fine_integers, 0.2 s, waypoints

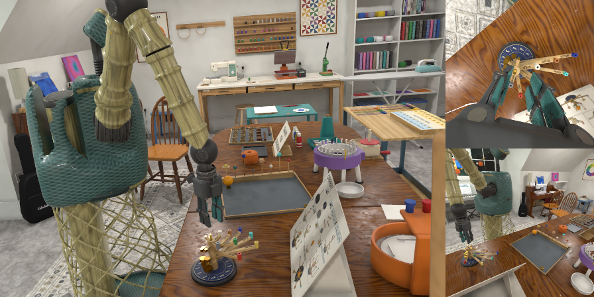R 342 -606 967, 1 0 -100, 94 34 1, 36. Base. Camera 132 -1646 1560, 24 92 -32, 96 -27 -8
34238,-60614,96732,17974,25652,40,3582,0,0,0

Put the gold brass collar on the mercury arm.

37103,-59003,100907,18310,25417,44,3981,-5,13,-4
